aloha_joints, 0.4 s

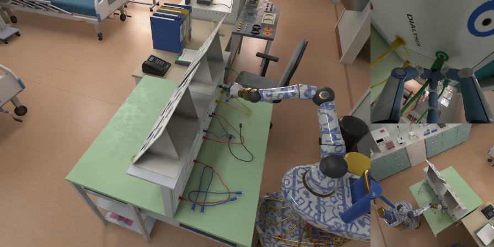R joints -108 -52 -115 92 -127 38 109, 671 -394 229, 73 -55 -40, 14 -45 88, 0, tips 0 -8 133, 5 4 127, -8 7 134. Torso joints 466. Base. Camera 539 765 1185, 22 -62 -75, -95 -33 0
[-1.890, -0.903, -2.003, 1.611, -2.219, 0.670, 1.911, 0.00, 0.000, -0.008, 0.133, 0.005, 0.004, 0.127, -0.008, 0.007, 0.134, 0.466, 0.000, 0.000, 0.000]

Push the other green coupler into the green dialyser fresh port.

[-1.920, -0.926, -2.011, 1.573, -2.226, 0.667, 1.897, 0.00, 0.000, 0.001, 0.128, 0.005, 0.003, 0.127, 0.005, -0.003, 0.125, 0.466, 0.000, 0.000, -0.001]
